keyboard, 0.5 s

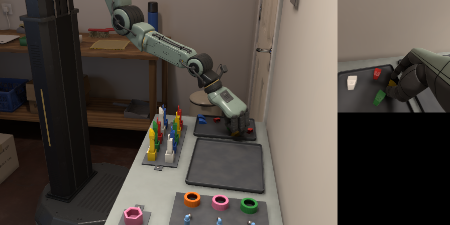R 243 588 1123, 19 97 15, 62 0 -79, 12, tips 19 34 149, 21 79 150, 8 52 89, -13 48 79. Base. Camera 617, 0 42 91, 100 -1 0

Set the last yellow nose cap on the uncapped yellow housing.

> f7 w1 x10 thumb 0 6 0 index 1 -5 0
